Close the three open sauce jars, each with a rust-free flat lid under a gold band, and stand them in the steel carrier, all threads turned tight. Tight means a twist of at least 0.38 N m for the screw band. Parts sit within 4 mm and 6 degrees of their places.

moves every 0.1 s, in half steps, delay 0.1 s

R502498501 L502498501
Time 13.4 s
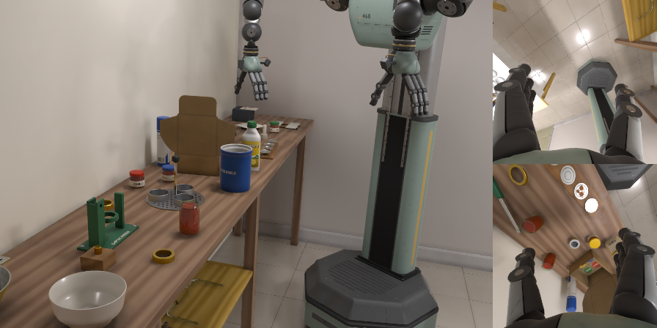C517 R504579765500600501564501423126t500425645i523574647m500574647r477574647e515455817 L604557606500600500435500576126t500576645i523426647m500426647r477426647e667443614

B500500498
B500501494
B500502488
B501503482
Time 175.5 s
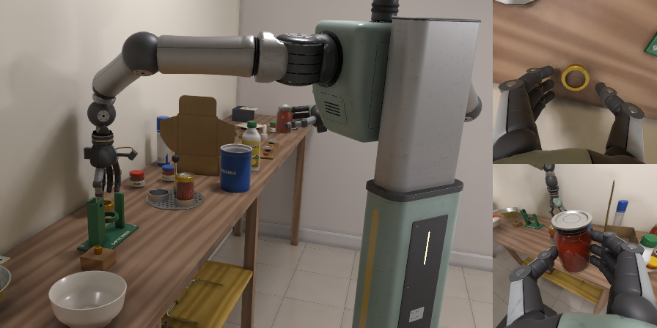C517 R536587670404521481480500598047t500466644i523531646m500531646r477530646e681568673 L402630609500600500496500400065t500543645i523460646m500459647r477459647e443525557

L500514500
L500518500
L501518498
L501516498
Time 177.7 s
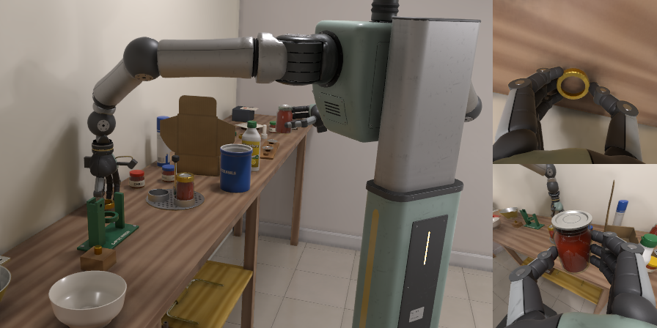C517 R536587670404521481480500598047t500466644i523531646m500531646r477530646e681568673 L401637609500600500496500400046t500530644i523474645m500465647r477474645e443528559

L503486500t500471489
L501468498
L504442498
L513422503
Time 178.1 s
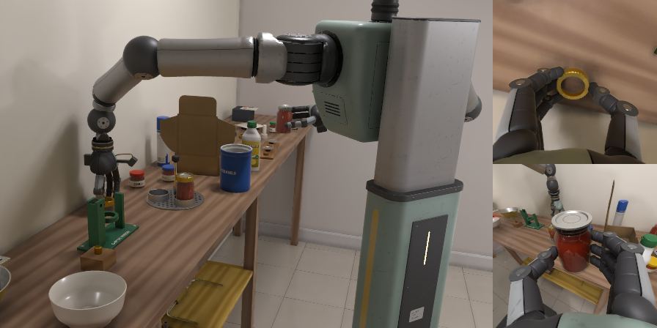C517 R535587670404521481480500598047t500466644i523531646m500531646r477530646e681568673 L401634610500600500496500400046t500529644i523475645m500466647r477475645e443527558

L528410510
L546408520
L567414529e502470491
L581422537e503464500
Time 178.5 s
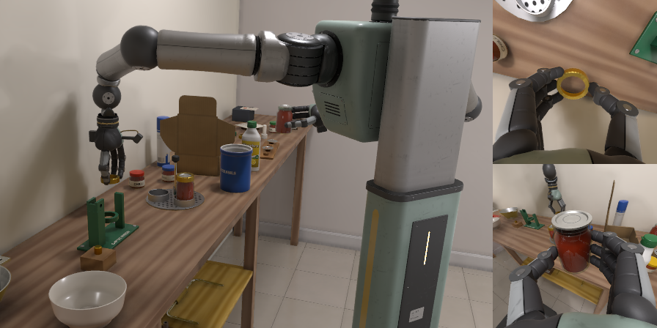C517 R536587670404521481480500598047t500466644i523531646m500531646r477530646e681568673 L407616612500600501496501400046t500529644i523475645m500466647r477475645e443521552

L589432539e504460508
L592440539498498499500e505458517
L595444542e504460527
L598450541e506456531
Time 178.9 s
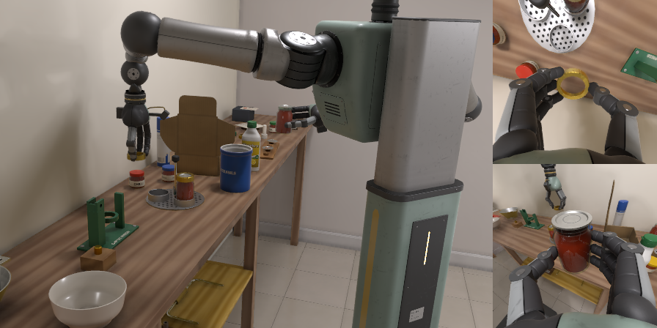C517 R536587670404521481480500598047t500466644i523531646m500531646r477530646e681568673 L426600621500600500496500400046t500529644i523475645m500466647r477475645e444512552

L600450543500498500500e508454538
L598448544e513446544
L598450544500498497500e515450551
L600450543e521442553
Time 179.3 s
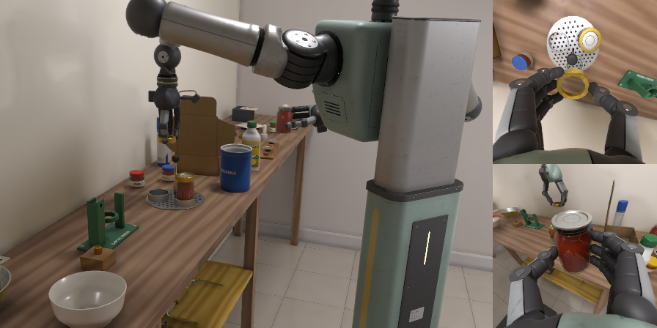C517 R536587670404521481480500598047t500466644i523531646m500531646r477530646e681568673 L447590630499600500497500400046t500529644i523475645m500466647r477475645e446502559

L598450541e525444554
L598448544e533440558
L598450544501498498500e537442559
L597450543e537450559
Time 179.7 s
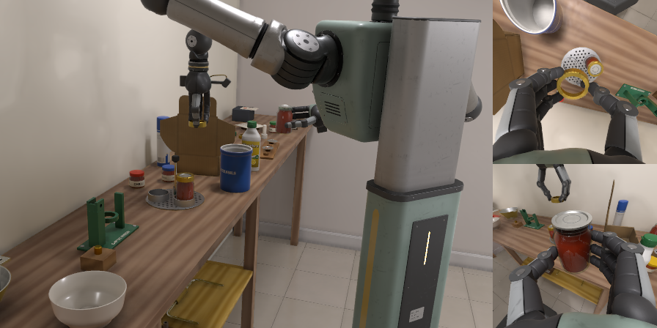C517 R536587670404521481480500598047t500466644i523531646m500531646r477530646e681568673 L469579640500600500498500400046t500529644i523475645m500466647r477475645e452489571

L598450541500498500500e540458561
L595450542e553448559
L595450542e558448555
L595450542501498498500e555460556
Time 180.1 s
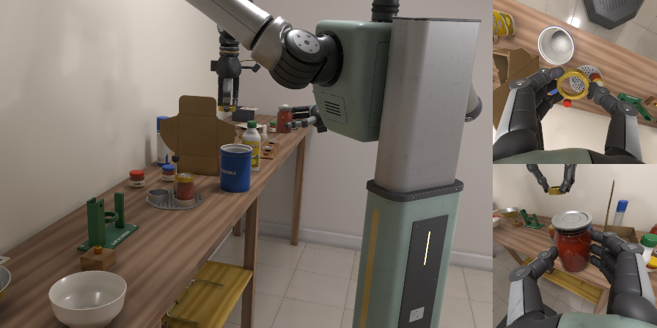C517 R536587670404521481480500598047t500466644i523531646m500531646r477530646e681568673 L490568650499600500499500400046t500529644i523475645m500466647r477475645e462477584

L597450543e557470557
L594456540e560474557
L592466539e560480557
L585486536e553492556
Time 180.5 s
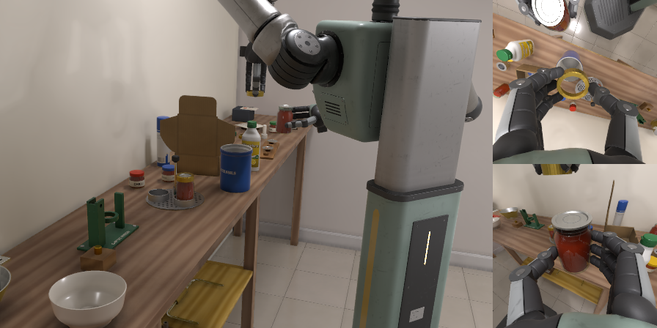C517 R536587670404521481480500598047t500466644i523531646m500531646r477530646e681568673 L514557660500600500500500400046t500529644i523475645m500466647r477475645e478468598

L574510532500498500500e544506557
L563528528e538516554
L553540523501500498500e529522550
L540538514
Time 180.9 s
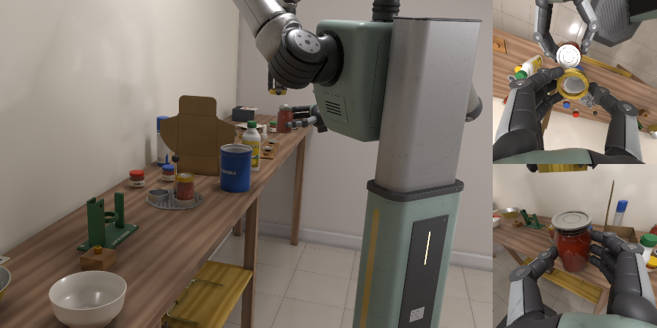C517 R536587670404521481480500598047t500466644i523531646m500531646r477530646e681568673 L528559667499600499501499400046t500529644i523475645m500466647r477475645e486469608

L526526509
L514512501
L504504498
L500500497
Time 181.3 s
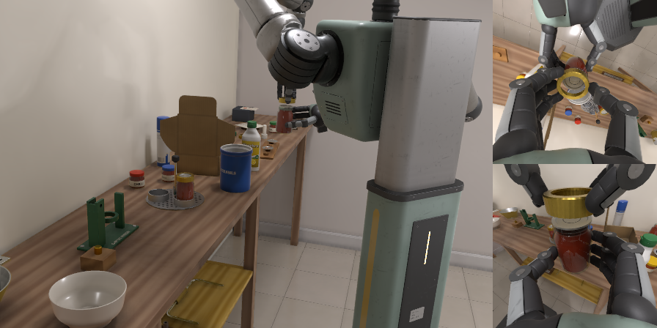C517 R536587670404521481480500598047t500466644i523531646m500531646r477530646e681568673 L535565670500600500501500400046t500529644i523475645m500466647r477475645e489472614

hold
hold
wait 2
L497498495
L495498493
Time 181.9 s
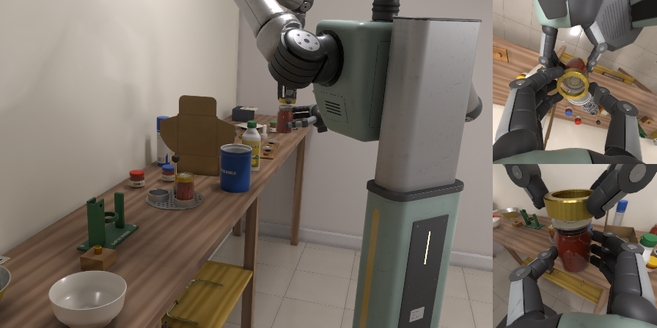C517 R536587670404521481480500598047t500466644i523531646m500531646r477530646e681568673 L535565670500600500501500400046t500529644i523475645m500466647r477475645e489473614

hold
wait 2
L500500497
Rt500531491m500481495 L499502494502500501500
L499506494503500503500
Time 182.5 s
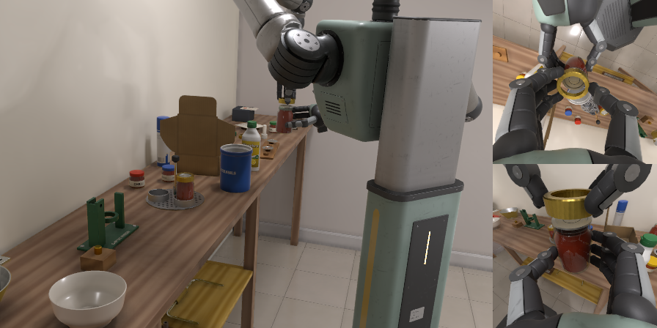C517 R536587670404521481480500598047t500466644i523531646m500531646r477530646e681568673 L535565670500600500501500400046t500529644i523475645m500466647r477475645e489473614

L499506494502500504500
L499504494
L499504494502500501500t500472490i500513497m500527492
hold
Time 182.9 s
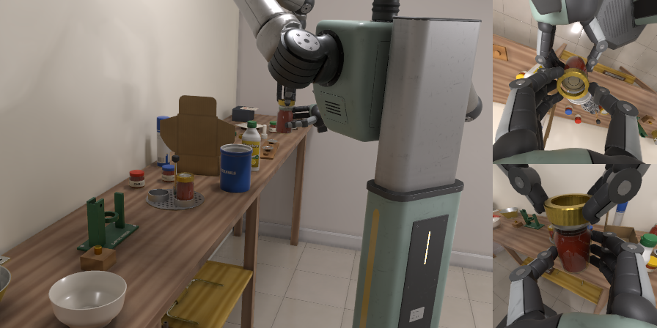C517 R536587670404521481480500598047t500465645i523531646m500530646r477530646e681568673 L535567669498600501501501400046t500529644i523475645m500466647r477475645e489473614

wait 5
L500498497
hold
hold
L501500496
L501502496
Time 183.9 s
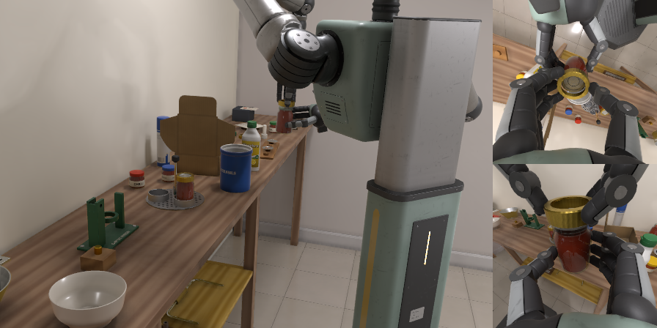C517 R536587670404521481480500598047t500465645i523531646m500530646r477530646e681568673 L535567669498600501501502400046t500530644i523475646m500466647r477475645e489473614

L500502497
L498502496
L498502496
L498504496
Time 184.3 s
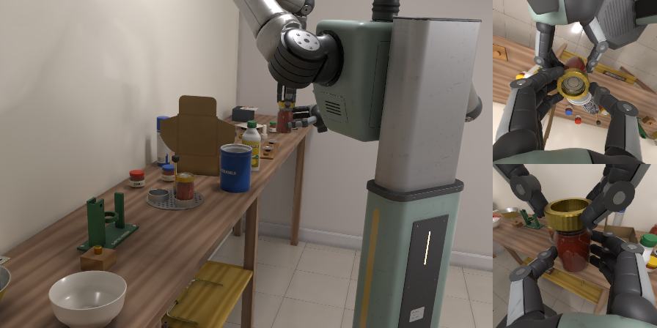C517 R536587670404521481480500598047t500465645i523531646m500530646r477530646e681568673 L535568669498600501501501400046t500530644i523475646m500466647r477475645e489473614

L498506496
L498508496
hold
L500506497
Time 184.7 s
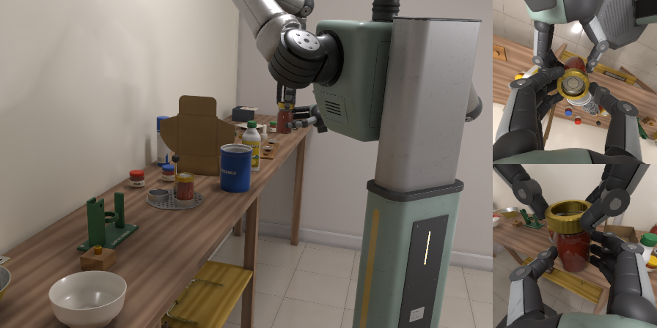C517 R536587670404521481480500598047t500465645i523531646m500530646r477530646e681568673 L535569669498600502501502400046t500530644i523475646m500466647r477476645e488474615

hold
hold
hold
hold
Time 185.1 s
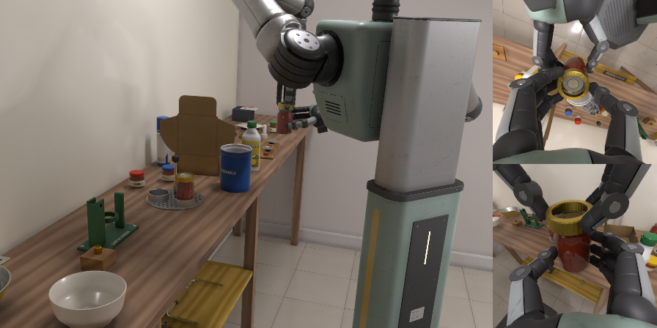C517 R536587670404521481480500598047t500465645i523531646m500530646r477530646e681568673 L535570669497600501501502400046t500530644i523475646m500466647r477476645e488474615

hold
L500502497
L498500496
L497498497
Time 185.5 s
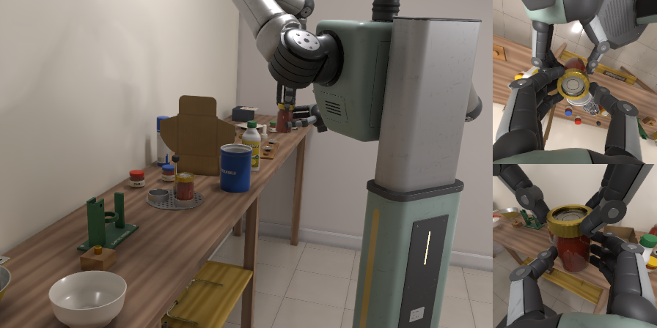C517 R536587670404521481480500598047t500465645i523530646m500530646r477530646e681567673 L535570669497600501501501400046t500530644i523476646m500466647r477476645e488474615

hold
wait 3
L498500499
hold
L500500497
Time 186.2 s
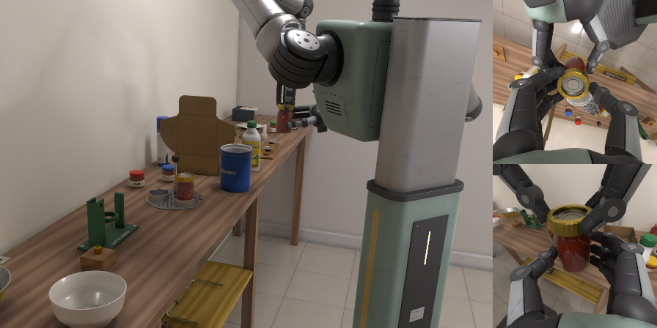C517 R536587670404521481481500598047t500465645i523531646m500530646r477530646e681568673 L534570669498600501501501400046t500530644i523476646m500466647r477476645e488475615

hold
hold
L500500497
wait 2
L498500496500526500500
L497500497500554500500e509488495
L497500497498576499500
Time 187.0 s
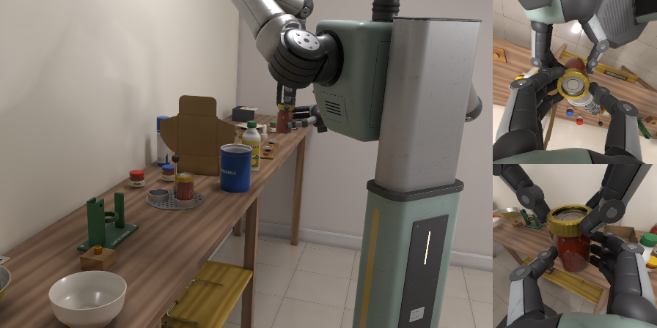C517 R536587670404521481481500598047t500465645i523530646m500530646r477530646e681568673 L534570669498600501493501400046t500530644i523476646m500466647r477476645e488474615

L497498497498594499500
L497500497498600499500e514482493
L497500500498600499500
L497500500497600497500
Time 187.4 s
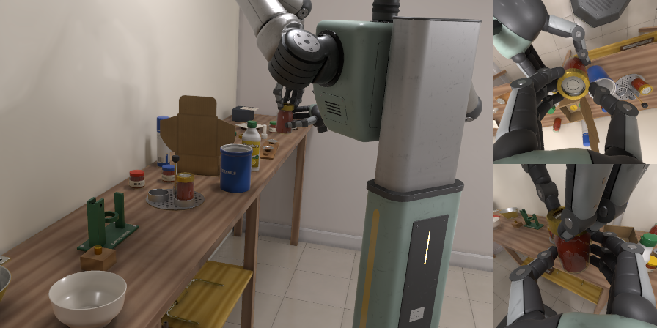C517 R536587670404521481481500598047t500465645i523531646m500530646r477530646e681568673 L534570669499600501434500425046t500530644i523476646m500466647r477476645e490470613

L497500500497602497500e523484498
L497500500498602499500
L500500500498600499500
L500500500497602497500e531482500
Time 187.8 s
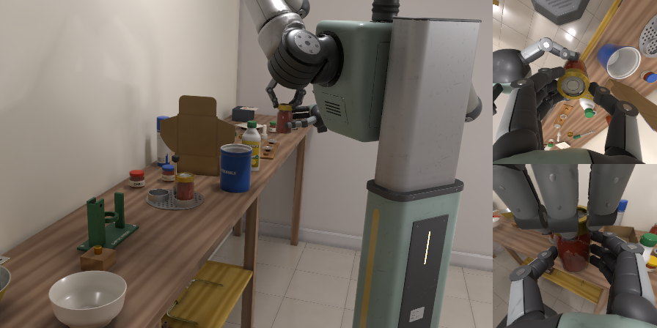C517 R536587670404521481481500598047t500465645i523531646m500530646r477530646e681568673 L534570670500600498400500492046t500530644i523476646m500466647r477476645e495466611

L500500500497600497500
L500500500498600499500
L500500500498600499500
L501500498497600497500e538482498
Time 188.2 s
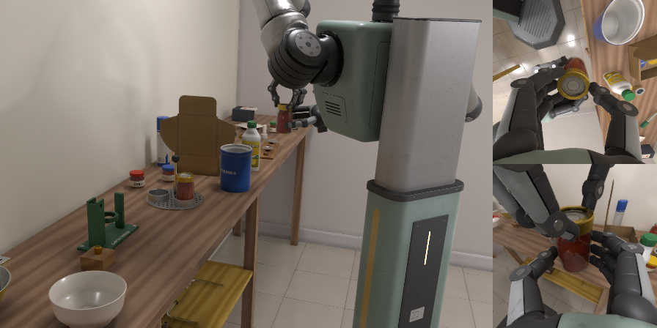C517 R536587670404521481481500598047t500465645i523531646m500530646r477530646e681568673 L534570670499600496423502563046t500530644i523476646m500466647r477476645e501462611

L503500500497602497500
L503500500498600499500e520494504
L501500498500600497500
L500500497497600497500e507500504
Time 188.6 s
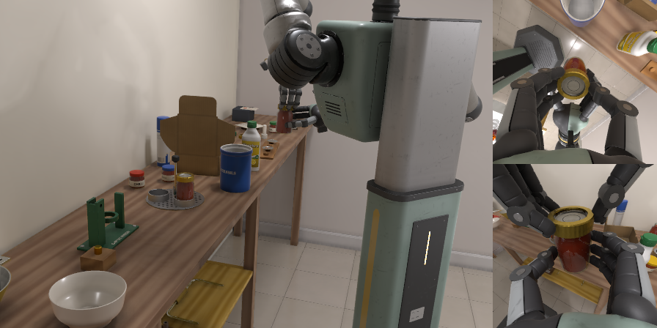C517 R536587670404521481481500598047t500465645i523531646m500530646r477530646e681568673 L535570671497600495498505600046t500530644i523476646m500466647r477476645e509459610

L501500496497600497500e503504505
Rt500532489i500482495m500482495 L503500497497602497500e505502504
L504500495498602499500e502502504
L502500494498602499500
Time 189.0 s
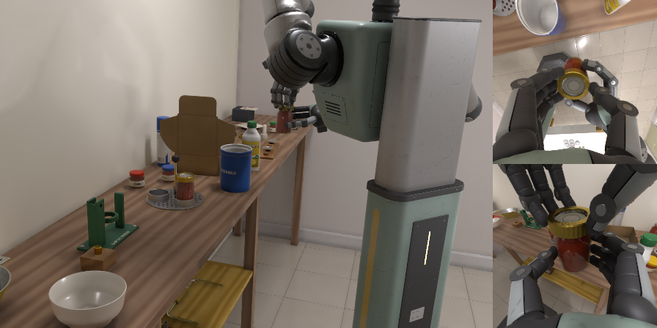C517 R536587670404521481481500598047t500465645i523531646m500530646r477530646e681568673 L535571671496600496560506580046t500530644i523476646m500466647r477476645e510459610

L499500494497600497500e503500500
L499500494497600497500e497502500
L499500494497602497500e494502501
L499500494498600499500e493502499
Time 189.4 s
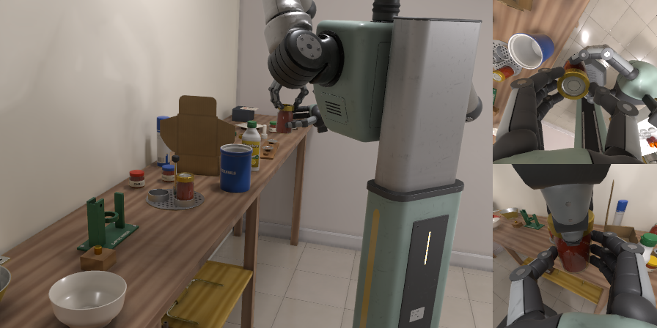C517 R536587670404521481481500598047t500465645i523531646m500530646r477530646e681568673 L535571670494600498599506515046t500530644i523476646m500466647r477476645e510458609

L499500494498598499500e494500498
L499498494497586497500
L498498496498566499500
L498500496500536500500
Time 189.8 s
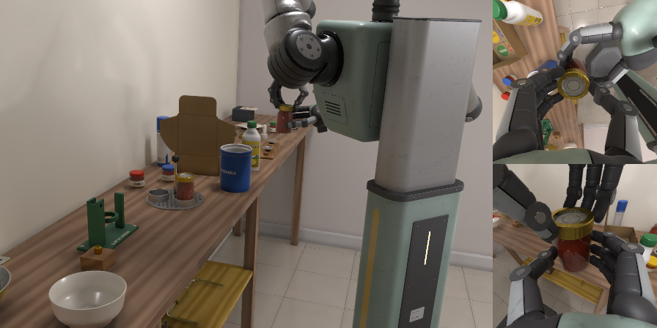C517 R536587670404521481481500598047t500465645i523531646m500530646r477530646e681568673 L535571670495600500585504447046t500530644i523476646m500466647r477476645e509457608

hold
hold
L498500496500500500500t500478494i500509497m500520495r500509498
Lt500492499i500503500m500507499r500503500
Lt500501500i500499500m500499500r500499500
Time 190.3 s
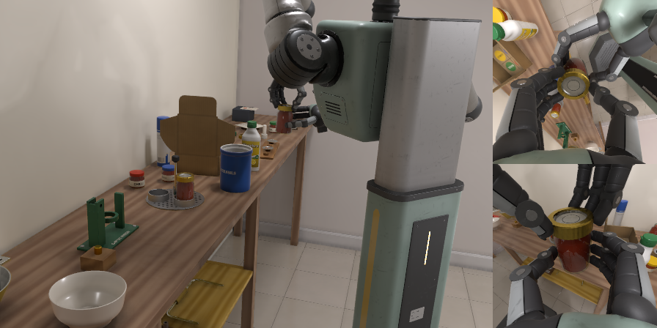C517 R536587670404521481481500598047t500465645i523531646m500530646r477530646e681568673 L535571669495600501575504434047t500531645i523476646m500466647r477475646e510456608

L500498497
Li500499500m500499500r500499500
L500500497t500500499i500499500r500499500
Lt500502500i500497500m500497500r500497500
Lt500507500i500490500m500493500r500490500
Lt500509500i500485500r500486500
Lt500506501i500490501m500497500r500491501
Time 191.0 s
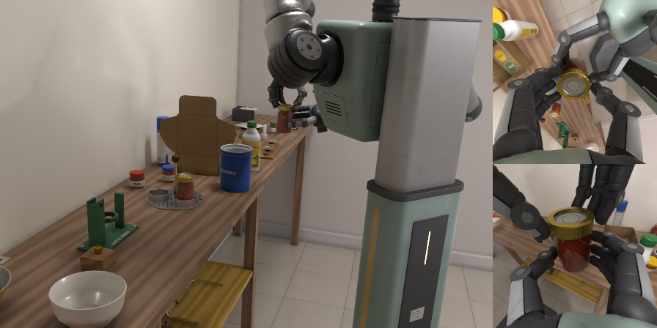C517 R536587670404521481480500598047t500465645i523531646m500530646r477530646e681568673 L535571669495600501575504434060t500537644i523466646m500459647r477466646e510456608

Lt500502501m500501500
Li500499500
L500498497500496500500i500501500m500503500
L498500499500476500500
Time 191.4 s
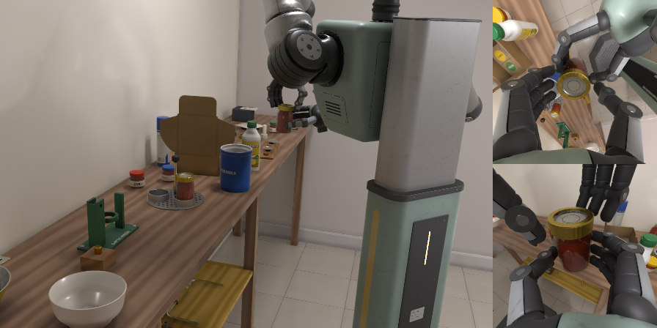C517 R536587670404521481480500598047t500465645i523531646m500530646r477530646e681568673 L535571669495600501575504434062t500540645i523461647m500460647r477462647e510456608

L496502499502450501500m500502500
L496500499503426503500
L498498499504412501500
L500500497504406501500
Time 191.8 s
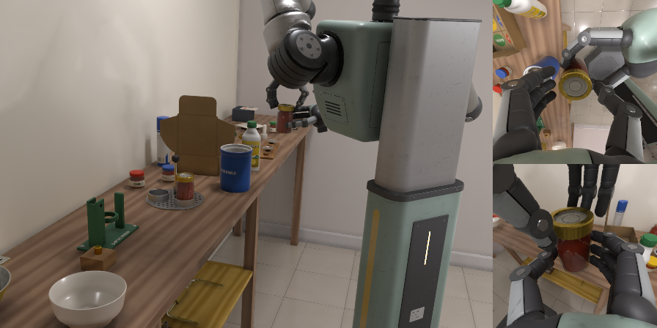C517 R536587670404521481480500598047t500465645i523531646m500530646r477530646e681568673 L534571670494600499598505481060t500540645i523462647m500461647r477462647e506460610

L500500497505402504500
L500498497505400504500
L500498497503402503500e486518514
L498498499504402501500
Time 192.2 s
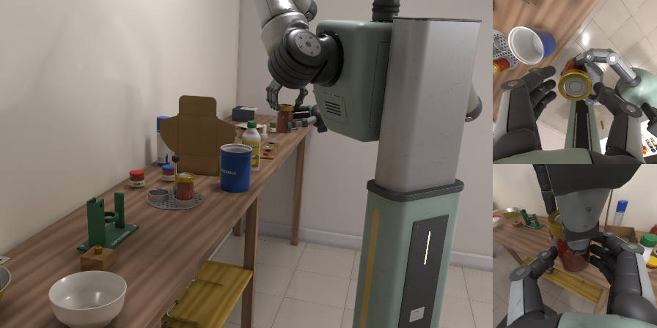C517 R536587670404521481480500598047t500465645i523531646m500530646r477530646e681568673 L535571670494600498589507544060t500540645i523462647m500462647r477462647e503463612

L500498497504402501500
L498500496503404503500
L500500497503404503500
L501498498503402503500e486520511
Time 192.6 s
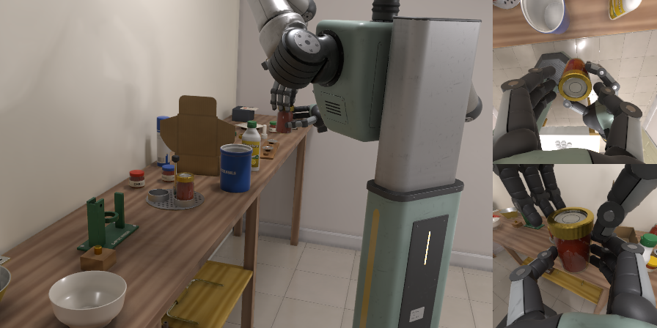C517 R536587670404521481480500598047t500465645i523531646m500530646r477530646e681568673 L534571670495600496536506593060t500540645i523462647m500462647r477462647e498468615

L500498497503400503500
L498498496505404504500
L498498499505406504500t500498500i500502500m500502500r500502500
L497498500504418501500t500494500i500505500m500505500r500505500
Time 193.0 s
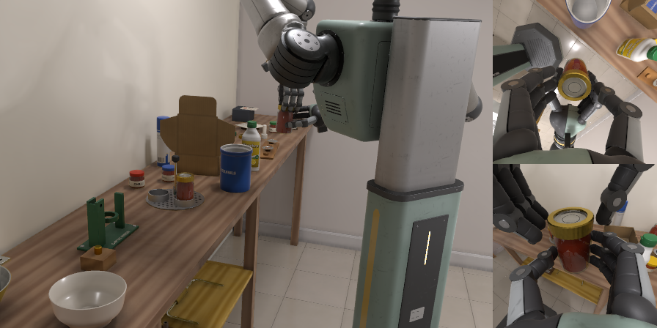C517 R536587670404521481480500598047t500465645i523531646m500530646r477530646e681568673 L534571670496600495464503593060t500540645i523462647m500462647r477462647e494472617

L496500499503436500500t500491500i500509500m500509500r500508500
L497500497500466500500t500489500i500511500m500511500r500511500
L500498497500490500500t500488500i500512500m500499500r500512500e504498501
Lt500498500i500512500r500512500
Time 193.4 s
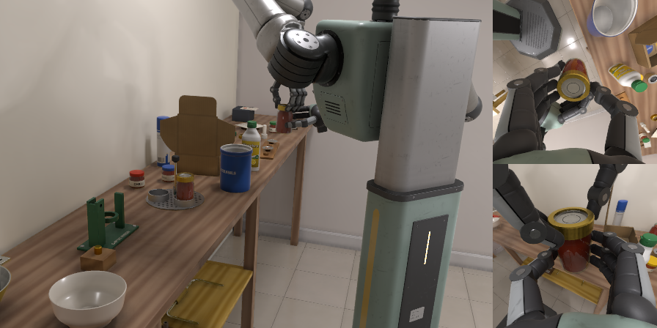C517 R536587670404521481480500598047t500466645i523531646m500531646r477530646e681568673 L534571670498600495431502572048t500531646i523473647m500465648r477472647e491476618

Lt500493498i500501499m500506498r500501499
Lt500481493i500505497m500515497r500507497
Lt500469487i500511495m500518496r500513495
Lt500467486i500514495m500520496r500516495
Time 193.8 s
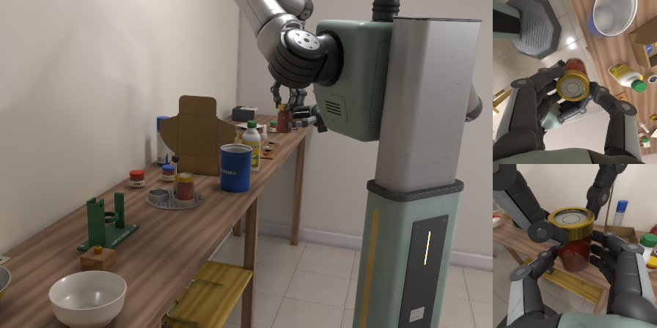C517 R536587670404521481480500598047t500466645i523531646m500531646r477530646e681568673 L534571670498600495431502572046t500529645i523475646m500465647r477473646e491475617

Li500514496m500521496r500517496
Lt500469487r500517495
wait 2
L500498497500504500500
L500498497500526500500
